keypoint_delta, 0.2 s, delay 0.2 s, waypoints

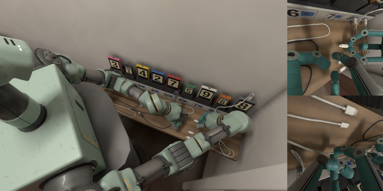R 250 865 300, -38 88 30, -69 -48 54, 13, tips 0 28 101, 7 1 141, -8 1 141. L 172 847 326, 68 73 1, 73 -68 2, 9, tips 0 0 147, 16 -10 108, -17 -10 108. Base. Camera 1705, -4 88 48, 100 5 0

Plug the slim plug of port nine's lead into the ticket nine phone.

R500495500490494507507506493i490499495m510499495 L500501499503496502497503501t500500500i500500501m500500500 B500500500
